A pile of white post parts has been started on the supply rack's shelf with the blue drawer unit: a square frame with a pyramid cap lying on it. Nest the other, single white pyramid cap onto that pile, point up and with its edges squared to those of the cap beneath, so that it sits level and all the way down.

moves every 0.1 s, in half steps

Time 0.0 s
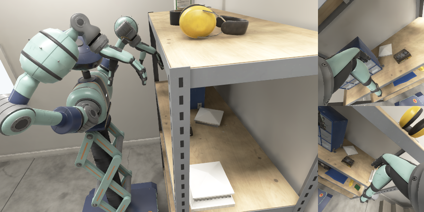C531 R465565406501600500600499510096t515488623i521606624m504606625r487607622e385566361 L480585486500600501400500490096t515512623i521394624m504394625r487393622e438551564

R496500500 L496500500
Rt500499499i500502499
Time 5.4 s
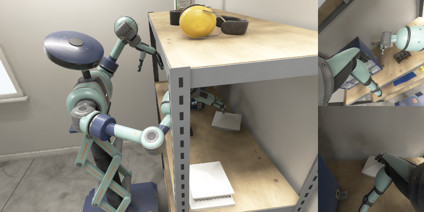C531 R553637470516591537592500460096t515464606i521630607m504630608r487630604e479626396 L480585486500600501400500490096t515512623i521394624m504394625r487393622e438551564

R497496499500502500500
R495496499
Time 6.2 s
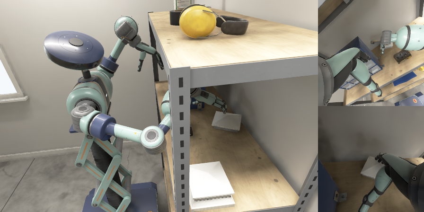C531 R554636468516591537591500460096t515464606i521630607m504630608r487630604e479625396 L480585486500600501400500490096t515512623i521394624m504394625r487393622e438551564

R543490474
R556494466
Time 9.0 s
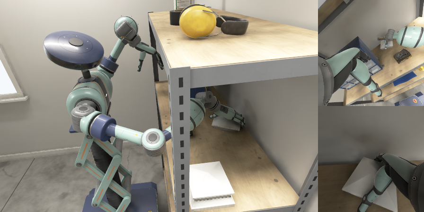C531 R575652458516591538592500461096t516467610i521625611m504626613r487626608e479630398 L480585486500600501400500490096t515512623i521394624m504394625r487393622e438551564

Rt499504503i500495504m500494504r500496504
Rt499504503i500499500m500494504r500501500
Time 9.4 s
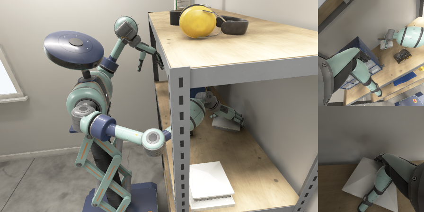C531 R575652458516591537592500461096t516469611i521624612m504620617r487627609e479630398 L480585486500600501400500490096t515512623i521394624m504394625r487393622e438551564

Rm500498502
Rt499507504i500496502m500498500r500498501
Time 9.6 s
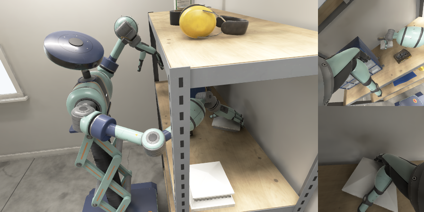C531 R575652458516591537592500461096t516467610i521624612m504619618r487627609e479630398 L480585486500600501400500490096t515512623i521394624m504394625r487393622e438551564

Rt499515509i499492504m500495500r500497502
Rt499522511i499488505m500493501r500496502
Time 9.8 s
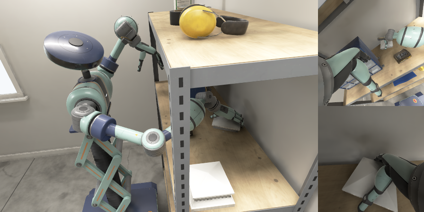C531 R575652458516591537592500461096t517471613i521623612m504618617r487626609e479630398 L480585486500600501400500490096t515512623i521394624m504394625r487393622e438551564

Rt499519509m500493502r500496502
Ri500489505m500492502r500496502
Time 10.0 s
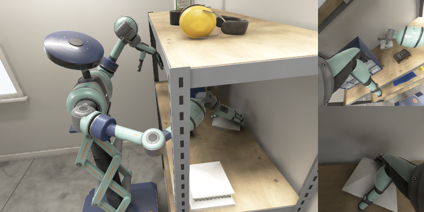C531 R575652458516591538592500461096t517472614i521622612m504618617r487625610e479630398 L480585486500600501400500490096t515512623i521394624m504394625r487393622e438551564

Rt498516507
Rt497515507
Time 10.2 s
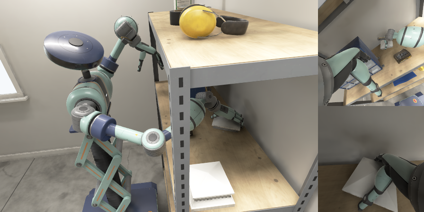C531 R575652458516591537592500461096t517473614i521622613m504618617r487624610e479630398 L480585486500600501400500490096t515512623i521394624m504394625r487393622e438551564

hold
hold
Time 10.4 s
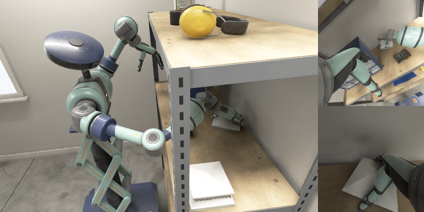C531 R575652458516591537592500461096t516473614i521621613m504617618r487624610e479630398 L480585486500600501400500490096t515512623i521394624m504394625r487393622e438551564

hold
R496500500e509508527
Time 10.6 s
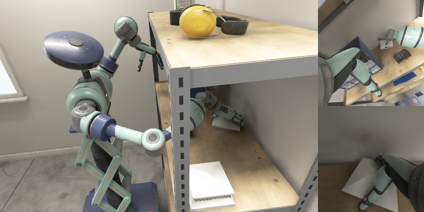C531 R575652458516591537592500461096t516473614i521621613m504617618r487624610e479630398 L480585486500600501400500490096t515512623i521394624m504394625r487393622e438551564

R496496500
R497494502t499514506m501493502
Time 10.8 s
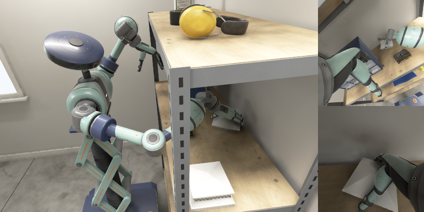C531 R575652458516591537592500461096t516473614i521621613m504617618r487624610e479631398 L480585486500600501400500490096t515512623i521394624m504394625r487393622e438551564

R497488502
R496482500
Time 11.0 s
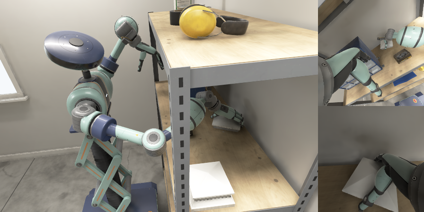C531 R575651458516591537592500461096t516473614i521621613m504617618r487624610e479630398 L480585486500600501400500490096t515512623i521394624m504394625r487393622e438551564

R494470494
R492458486500504500500t499513506i500490505m500492503
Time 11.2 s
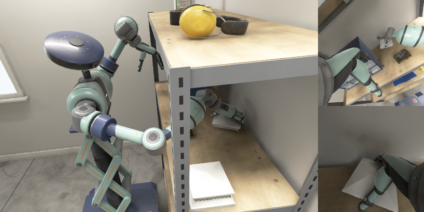C531 R575648457516591537592500461096t516473614i521621613m504616618r487624610e479629398 L480585486500600501400500490096t515512623i521394624m504394625r487393622e438551564

R489444467500510500500
R484436447500516500500
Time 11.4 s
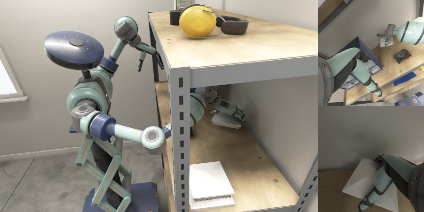C531 R574642453518591536590500457096t515472614i521620614m504616619r488623610e479626397 L480585486500600501400500490096t515512623i521394624m504394625r487393622e438551564

R478436429500522500500t500512506
R472442419500526500500
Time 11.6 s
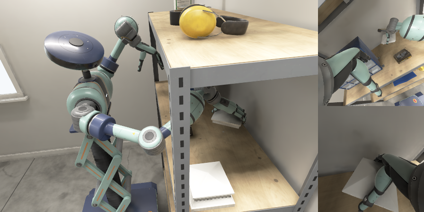C531 R572635445521591535586500449096t516472614i521620614m504616619r488623610e478623393 L480585486500600501400500490096t515512623i521394624m504394625r487393622e438551564

R470452413500526500500
R467460412500526500500
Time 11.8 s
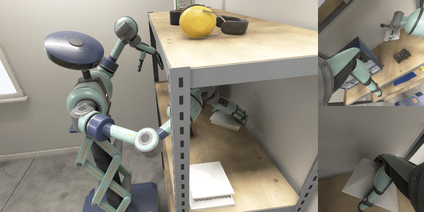C531 R569631435525591533580500440096t516472614i521620614m504616619r488623610e475621388 L480585486500600501400500490096t515512623i521394624m504394625r487393622e438551564

R465468411500528500500
R464474410500528500500
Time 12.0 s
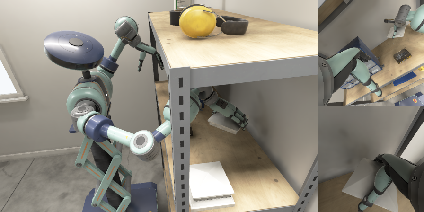C531 R566628425528591530573500432096t516472614i521620614m504616619r488623610e472620382 L480585486500600501400500490096t515512623i521394624m504394625r487393622e438551564

R462478411500528500500e483502475
R459482410500528500500t499511505
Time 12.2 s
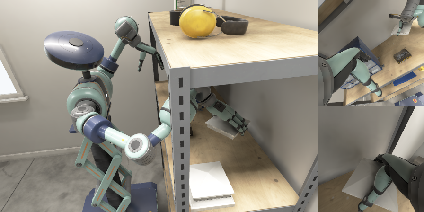C531 R562625415531591527566499425096t516472614i521620614m504616619r488623610e469619377 L480585486500600501400500490096t515512623i521394624m504394625r487393622e438551564

R456488412499528503500
R455486410498528501500
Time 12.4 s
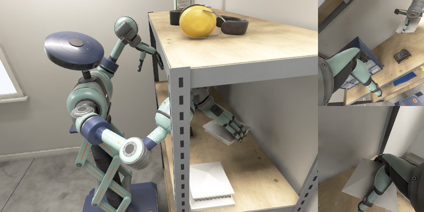C531 R557624406534591523557500418096t516472614i521620614m504616619r488623610e465619373 L480585486500600501400500490096t515512623i521394624m504394625r487393622e438551564

R453490412500528500500
R451496413500528500500t499510504m501492502r499497502
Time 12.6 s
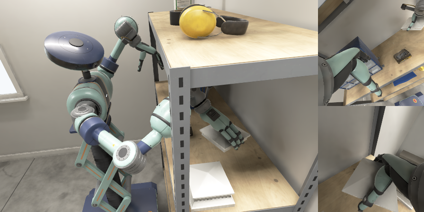C531 R553624396536591520548500412096t516472614i521620614m504616619r488623610e461619368 L480585486500600501400500490096t515512623i521394624m504394625r487393622e438551564

R450498414500528500500
R449500412500528500500
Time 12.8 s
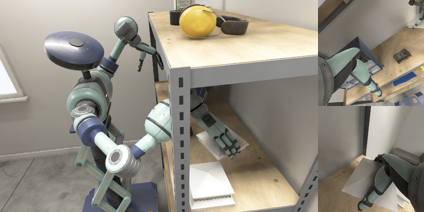C531 R548624386538591515539499408096t517473614i521621614m504616619r487623611e456619363 L480585486500600501400500490096t515512623i521394624m504394625r487393622e438551564

R448500415501528502500
R447500417501528502500
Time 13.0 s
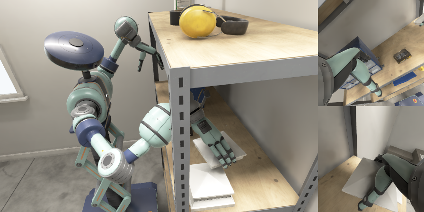C531 R542624377539591512528500404096t517473614i521621614m504616619r487623611e451619359 L480585486500600501400500490096t515512623i521394624m504394625r487393622e438551564

R448502419498526501500
R451504424498524501500
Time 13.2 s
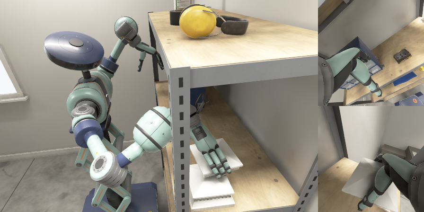C531 R537624368540591507519500402096t517473614i521621614m504616619r487623611e445619356 L480585486500600501400500490096t515512623i521394624m504394625r487393622e438551564

R458502439500520500500t497509504m501491502r501497502
R468500456500516500500
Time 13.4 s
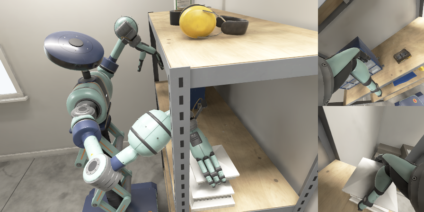C531 R533625361541591505512500401096t517473614i521621614m504616619r487623611e441619353 L480585486500600501400500490096t515512623i521394624m504394625r487393622e438551564

R482500478
hold
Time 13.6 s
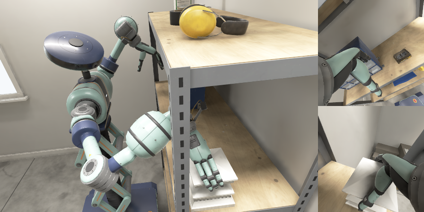C531 R532625360540591504510500400096t516473614i521620614m504616619r488623611e439618352 L480585486500600501400500490096t515512623i521394624m504394625r487393622e438551564

hold
hold
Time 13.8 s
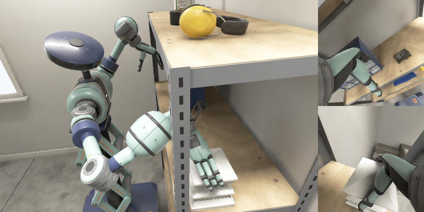C531 R532625360540591504510500401096t516473614i521620614m504616619r488623611e439618352 L480585486500600501400500490096t515512623i521394624m504394625r487393622e438551564

R497514502500502500500
R495530503500504500500m500490503r500496502
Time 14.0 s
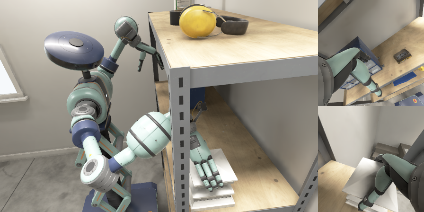C531 R532627360540591503509499400096t516473614i521620614m504616619r488623611e439619352 L480585486500600501400500490096t515512623i521394624m504394625r487393622e438551564

R495536503
R497532502501502502500
